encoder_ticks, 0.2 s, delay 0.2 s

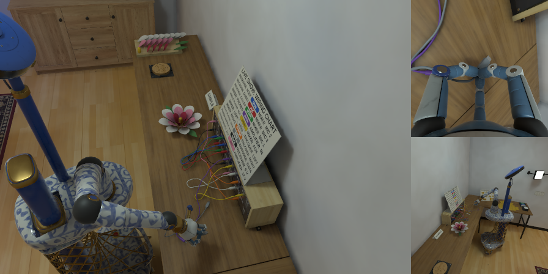R joints 108 57 58 117 100 -16 -105, 388 -395 91, 55 -14 -82, 20 -94 29, 1, tips 0 -10 132, 5 2 130, -8 6 132. Torso joints 590. Base. Camera 27 -902 1430, 38 56 -74, 86 -51 5
3273,2701,2706,3375,3190,1869,851,1,0,-10,132,5,2,130,-8,6,132,590,0,0,2048

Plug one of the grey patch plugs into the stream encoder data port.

3299,2700,2751,3378,3225,1834,819,0,0,-3,127,-2,-2,125,2,-1,125,591,0,0,2048
